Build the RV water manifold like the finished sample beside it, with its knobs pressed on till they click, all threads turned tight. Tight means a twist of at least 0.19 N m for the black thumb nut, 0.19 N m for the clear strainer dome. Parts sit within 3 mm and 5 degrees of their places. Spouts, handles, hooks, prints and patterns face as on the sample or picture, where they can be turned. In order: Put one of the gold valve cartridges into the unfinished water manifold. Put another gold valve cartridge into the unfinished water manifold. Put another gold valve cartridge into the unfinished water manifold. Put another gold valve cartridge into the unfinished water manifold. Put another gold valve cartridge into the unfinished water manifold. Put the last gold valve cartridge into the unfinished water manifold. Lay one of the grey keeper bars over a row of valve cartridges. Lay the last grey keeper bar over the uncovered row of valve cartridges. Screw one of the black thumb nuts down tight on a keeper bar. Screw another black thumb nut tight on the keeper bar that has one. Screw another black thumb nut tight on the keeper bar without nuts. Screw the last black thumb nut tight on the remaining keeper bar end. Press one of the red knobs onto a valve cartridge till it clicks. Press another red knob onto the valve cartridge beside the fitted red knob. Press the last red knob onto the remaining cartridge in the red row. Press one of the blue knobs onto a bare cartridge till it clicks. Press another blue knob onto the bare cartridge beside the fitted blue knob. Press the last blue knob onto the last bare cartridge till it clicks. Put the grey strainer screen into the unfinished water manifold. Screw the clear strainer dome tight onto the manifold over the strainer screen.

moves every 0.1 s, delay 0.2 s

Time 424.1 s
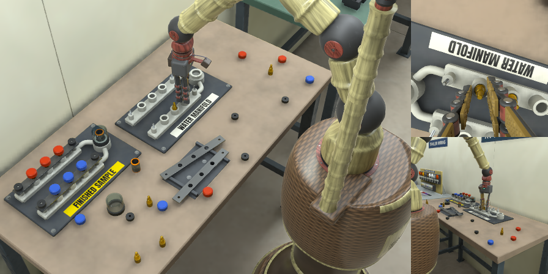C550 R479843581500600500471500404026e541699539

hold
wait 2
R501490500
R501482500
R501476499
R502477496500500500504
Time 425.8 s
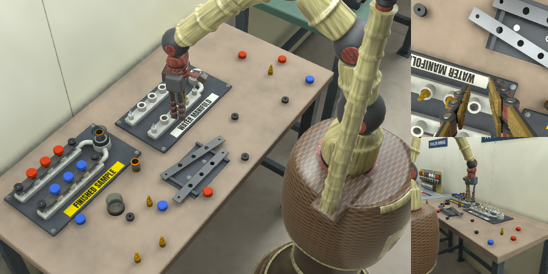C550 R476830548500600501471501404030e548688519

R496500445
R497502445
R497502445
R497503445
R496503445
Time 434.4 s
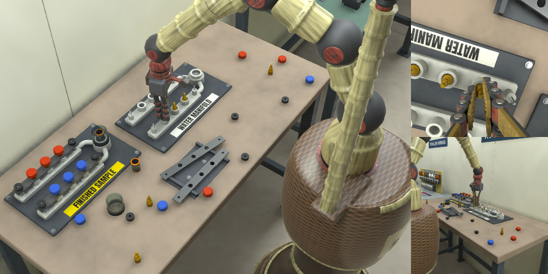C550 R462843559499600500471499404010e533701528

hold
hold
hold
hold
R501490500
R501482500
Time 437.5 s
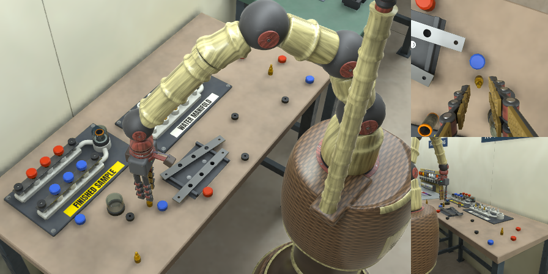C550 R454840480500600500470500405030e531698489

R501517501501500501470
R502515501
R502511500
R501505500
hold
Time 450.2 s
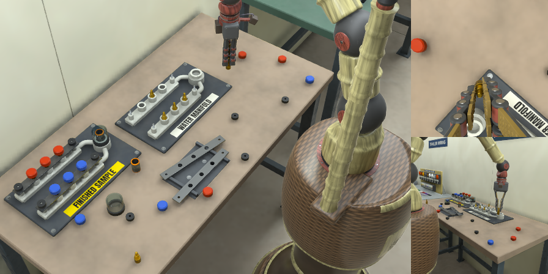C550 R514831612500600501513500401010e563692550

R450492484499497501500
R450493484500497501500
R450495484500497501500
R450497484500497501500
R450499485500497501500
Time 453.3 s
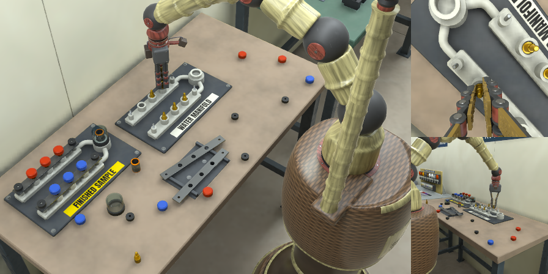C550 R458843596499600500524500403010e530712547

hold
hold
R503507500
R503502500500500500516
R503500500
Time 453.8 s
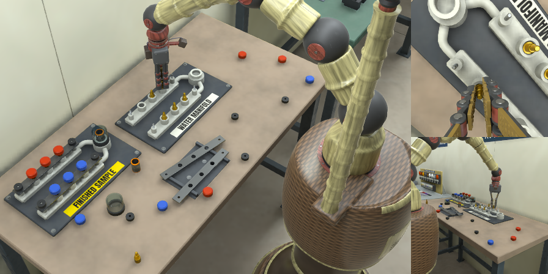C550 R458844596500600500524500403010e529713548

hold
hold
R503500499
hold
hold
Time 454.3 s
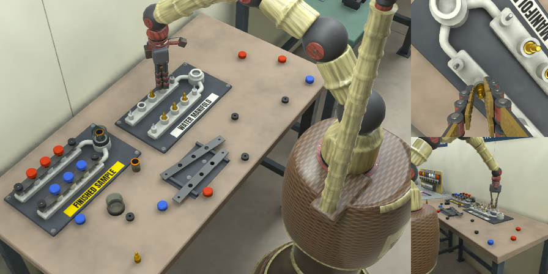C550 R458843597500600500524500403019e530712547

hold
hold
hold
R503492499
R503484499
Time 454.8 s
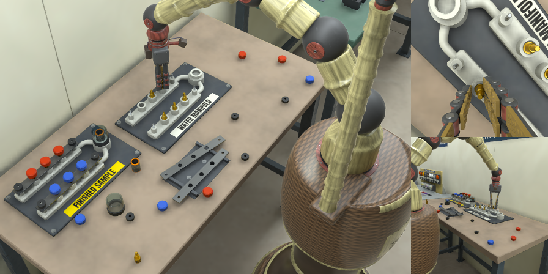C550 R458844596499600500524501403025e530712547

R502475499
R502473497500500500504
R501477488
R500484475
R499489461500499500500
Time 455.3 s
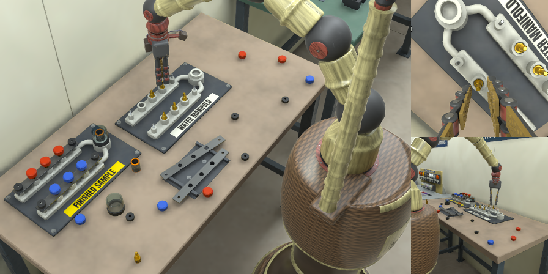C550 R459834595500600500524500403026e533707545

R499492451500498500500
R499494445
R499496443499499500500
R498497444499498500500
R499498444
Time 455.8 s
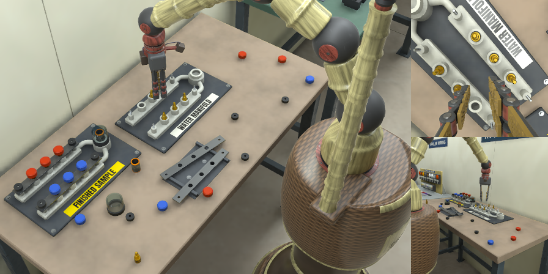C550 R457830571500600501525501403030e535700533

R499499444499498500500
R499499443
R498499443499498500500
R498500443
R498501444499499500500
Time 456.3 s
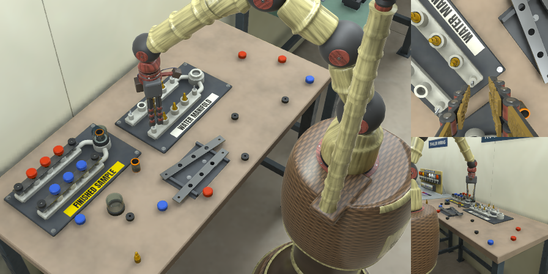C550 R455830541500600501528501404030e536695519

R498501444499498500500
R499501444
R499501443500499500500
R498501443500498500500
R498502444
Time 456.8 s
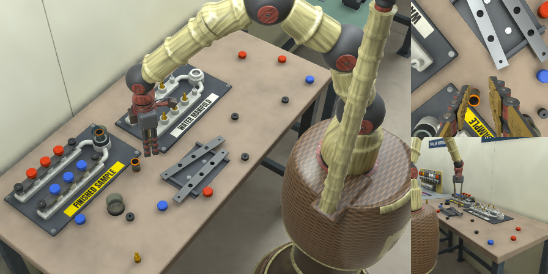C550 R453832511500600501531501405030e535694505

R498502444
R498502444499498501500
R498502444
R498502444499498500500
R498503444
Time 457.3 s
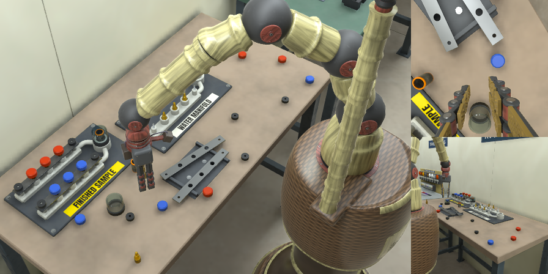C550 R451834481500600501534501406030e533696491

R498504444499498500500
R498504444
R498504445
R498505450499499500500
R499505457499498500500
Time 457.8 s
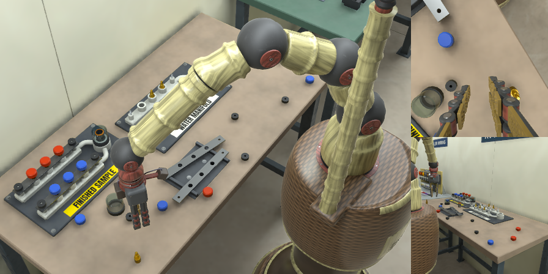C550 R449836451500600501536501407030e530700477

R499504469
R500503481
R501501492
R502499498499500501500
hold
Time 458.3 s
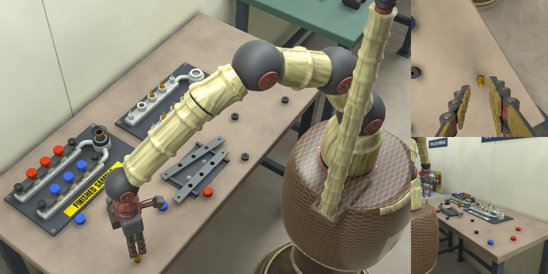C550 R448840433500600501538501408030e527706466

hold
R501505500
R501511501
R501517501
R501517500500500500470
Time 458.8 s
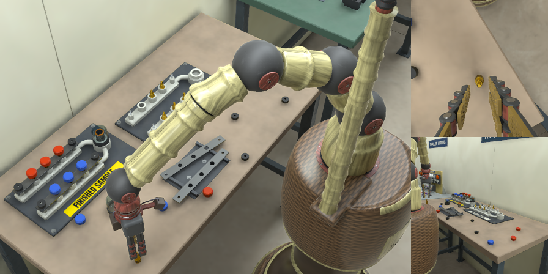C550 R448841433500600500538500408030e527707466

R502515500
R502510500
R502504500
hold
hold
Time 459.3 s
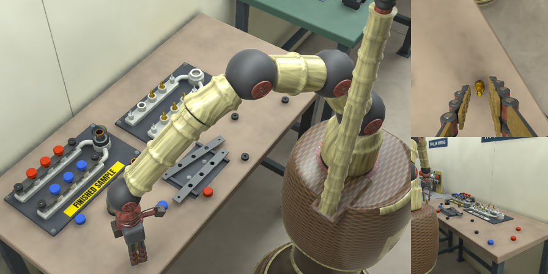C550 R448849433500600500538500408026e524711465

R501498501
hold
hold
hold
R502491501
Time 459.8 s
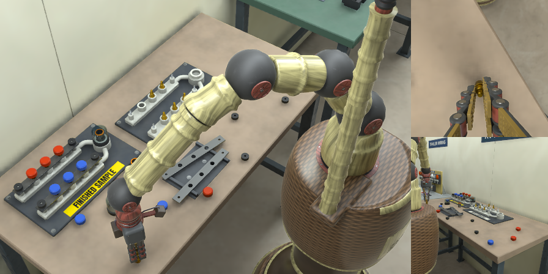C550 R448850433500600500538500408010e523712465

R502484503
R501480513
R500480526500499500500
R499481540500498500500
R499483550500498500500
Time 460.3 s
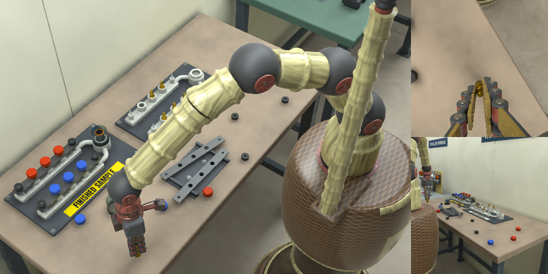C550 R448844437500600500538500408010e525709467

R499485555500498500500
R499486555500498500500
R499488555501498500500
R498489556501497500500
R498490556
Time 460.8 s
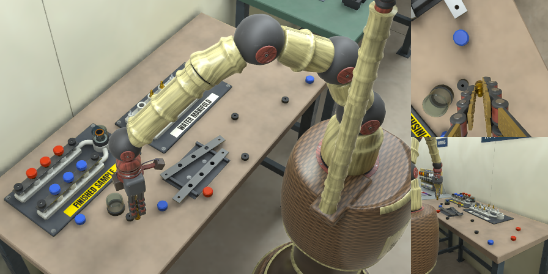C550 R447837464499600499542499409010e528701481

R498490557501498500500
R499490557501498500500
R499491556501497500500
R498492556
R498492556501498500500
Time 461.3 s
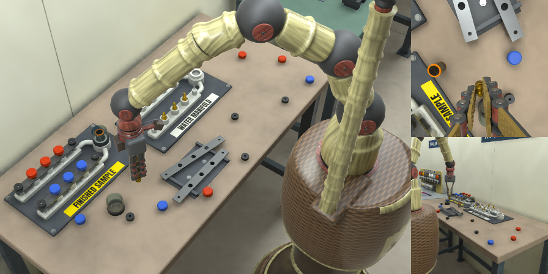C550 R446832494500600499545499411010e530698495

R498493557501498500500
R498494557501497500500
R499494557
R498494557501498500500
R498494556501498501500
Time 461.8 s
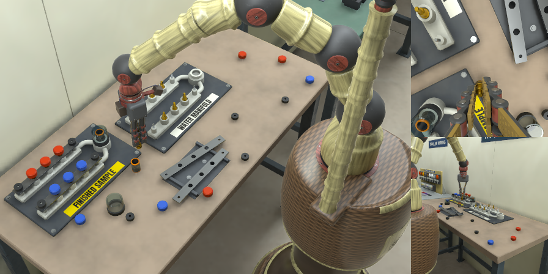C550 R444830524500600500550500413010e530698509

R498496556501497501500
R499497556
R498498556500498500500
R498500553500498500500
R499503548501498500500
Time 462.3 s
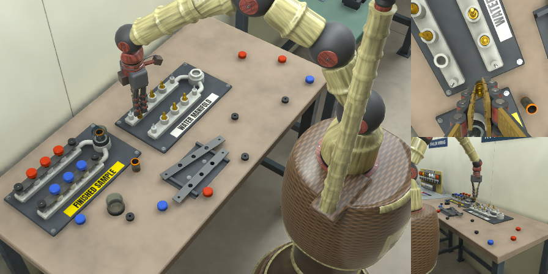C550 R443828554500600500553500415010e528701523

R500506535
R500509522501499501500
R501512510
R501512502
R502507499
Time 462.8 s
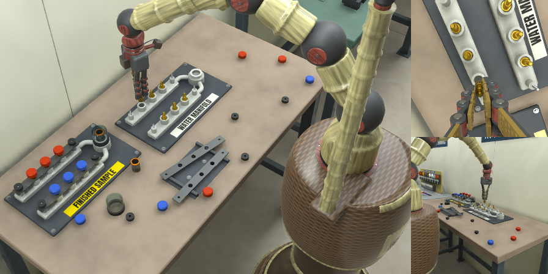C550 R442832574500600500555500417010e526708534

R501501500
hold
hold
R502503500
R501509500
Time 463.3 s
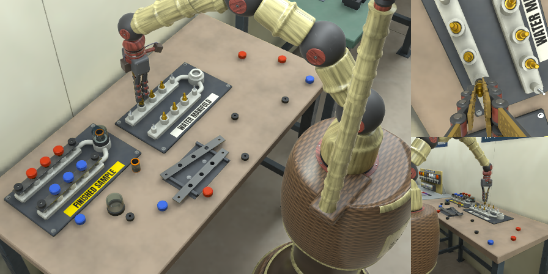C550 R442836574500600500555500417010e524710535

R501513500
R501512500
R502516500
R503519499
R503522499
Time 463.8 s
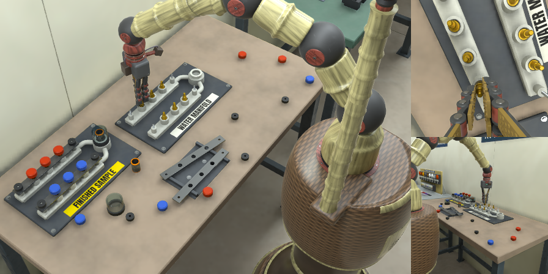C550 R442839574499600500555500417010e523713536

R503521499
R503517499
hold
hold
R503509499
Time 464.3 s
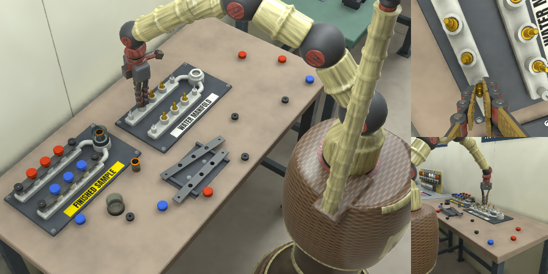C550 R442842574499600500555501417010e521715536

R503502499500500499516
R504500499
hold
hold
hold
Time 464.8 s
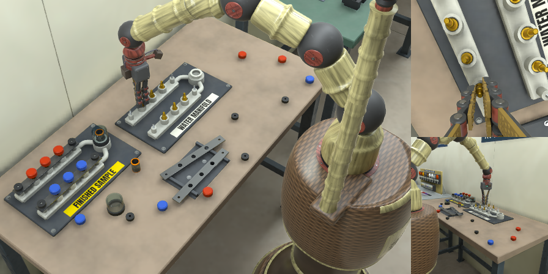C550 R442842574500600500555500417010e522715536

R503497500
R502496500
hold
hold
hold
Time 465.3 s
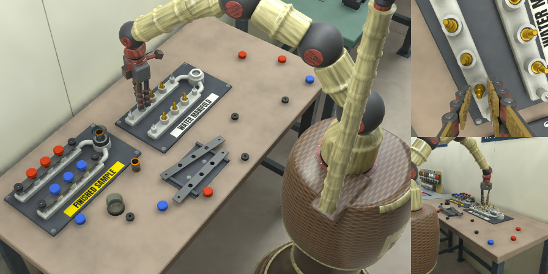C550 R442843574500600500555500417026e522714536

R501491500
R502483500
R502476499
R505475497500500500516
R510478490500498500500
R518484481500497500500
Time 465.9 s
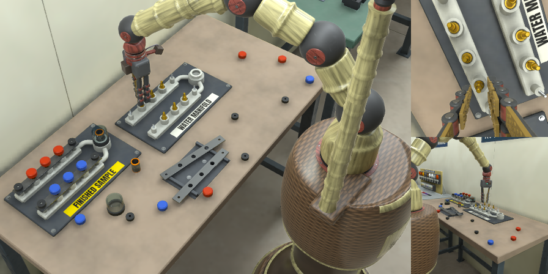C550 R442836574500600500555500417026e524711535

R527490471500496500500
R533493465499495500500
R536496462499494500500
R537499461500494500500
R536501461500494499500
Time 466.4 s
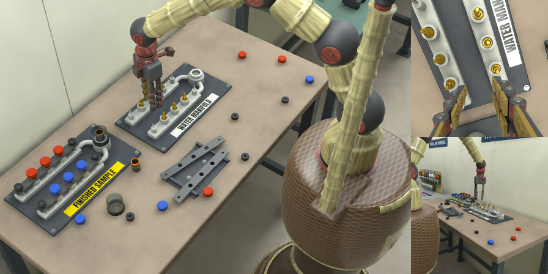C550 R454830560499600500561501421042e533700528

R536502461499494499500
R536504461499494499500
R537505461499494500500
R537505461499494500500
R537506461500494499500
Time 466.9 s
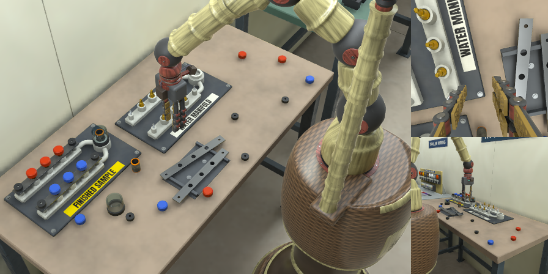C550 R473832539499600501569501428042e545690517

R536507462500494499500
R535508463499494499500
R530508467499495500500
R526508473499496500500
R519507481499497500500
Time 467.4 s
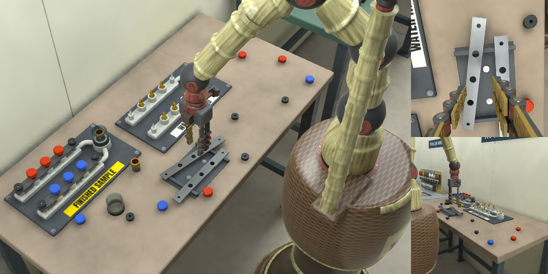C550 R491836519499600501577501436042e555685507

R513506488
R506503494
hold
hold
hold
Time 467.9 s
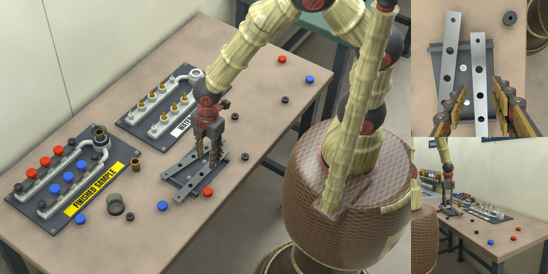C550 R497840511499600500579501439042e558684504

R501505500
R500513499
R500520499
R500523499500500500460
R501520500500500500460
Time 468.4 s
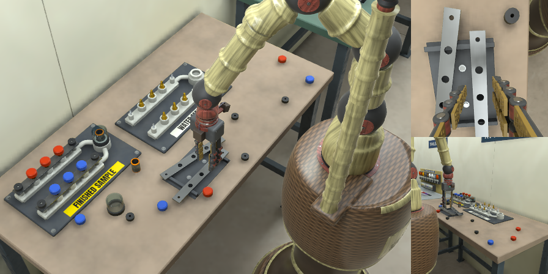C550 R497844511499600500579500438042e555686504

R501513500500500500460
R502506500
hold
R502498500500500501460
hold
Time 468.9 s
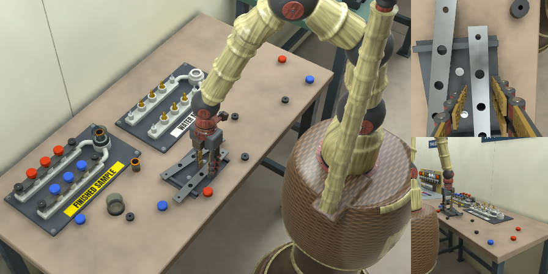C550 R497852511500600500579500438038e548691505

R501498500500500500500
hold
hold
hold
R502491500
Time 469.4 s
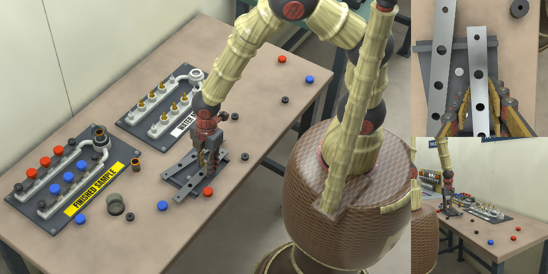C550 R497852510500600500579500438028e548691505

R501484502
R497479508
R492477517
R485477528
R480479537
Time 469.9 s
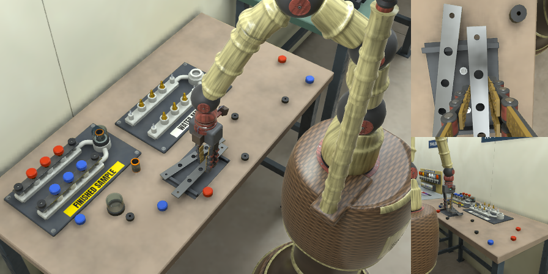C550 R496846513500600500579500439027e551688505

R478482543
R477483544501499500500
R477485545
R477486545
R477488545
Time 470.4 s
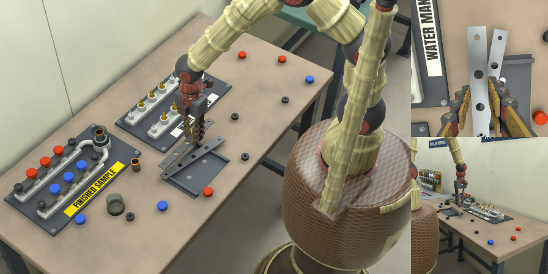C550 R485837533501600500579499439027e551687513

R476489545
R476491546500499501500
R476491546
R477492546
R477493545
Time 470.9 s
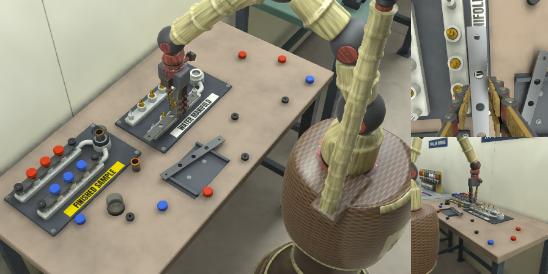C550 R472833558501600499580499440027e544692524

R476496545
R477497544
R480500540501499501500
R484503533
R490505521
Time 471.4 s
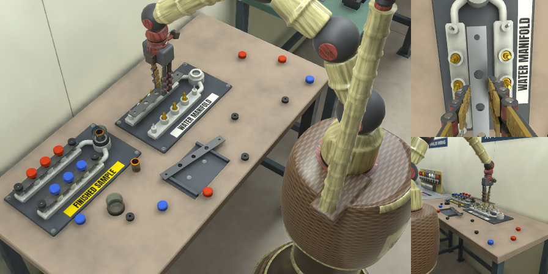C550 R459832582501600499580499440027e535702536

R495506511
R498503504
hold
hold
hold
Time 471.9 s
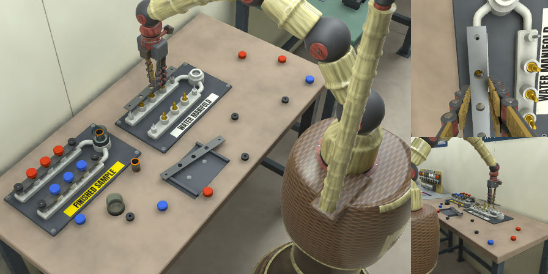C550 R454835590500600500581500441027e531709542

R502502500
R502507500499500501500
R502510500
R501509500
R501509500
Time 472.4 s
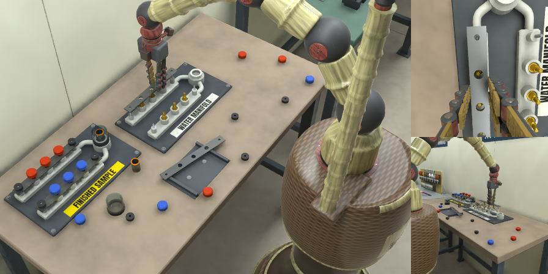C550 R454838590500600500580500441027e530709543

R502509499
R502509499
R502508500
R502504500
hold
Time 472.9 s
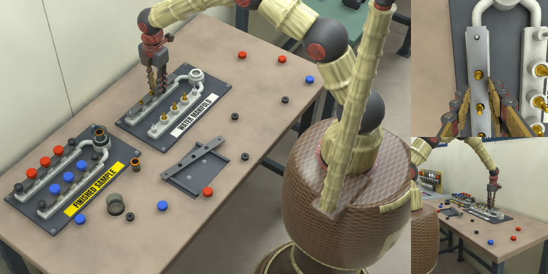C550 R454844590500600500580500441027e529712544

hold
R502500500500500500513
R502499500
R502498500
hold
hold
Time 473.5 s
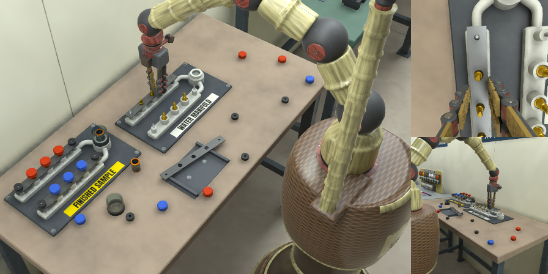C550 R454844590500600500581500441029e528713544

hold
hold
hold
R501491500
R501483500
R502474500
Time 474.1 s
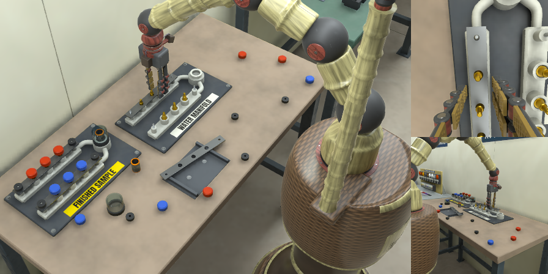C550 R455844590500600500581500441041e529713544

R504473497500501500500
R508475490
R513481481500502500500
R520488469500503500500
R526493460500504500500
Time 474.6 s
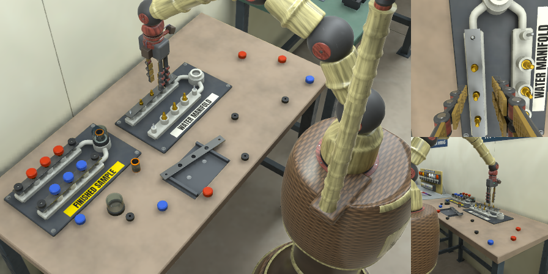C550 R456832588499600500580501440041e533706541

R529497455500505500500
R530500454499505499500
R530503455499505499500
R529505455499505499500
R529505455499505500500
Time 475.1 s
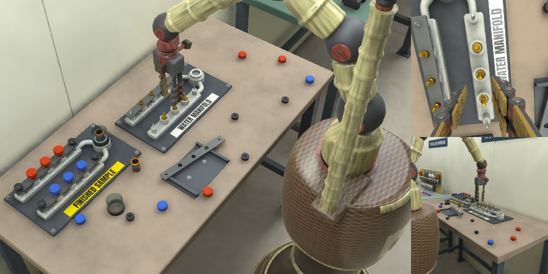C550 R469831565499600501575501433041e542695529

R529506455499505500500
R530508455499505499500
R528509456500504499500
R525509461500504500500
R521509468499504500500
